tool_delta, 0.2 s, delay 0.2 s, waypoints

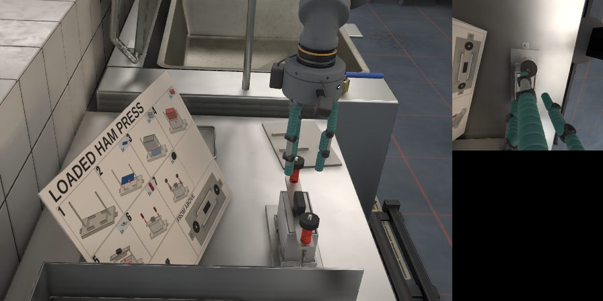R 165 536 812, 0 100 -1, 69 1 73, 54. Base. Camera 706, 3 54 84, 100 -5 0

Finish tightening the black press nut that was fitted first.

R527529510498501474500 B500500500
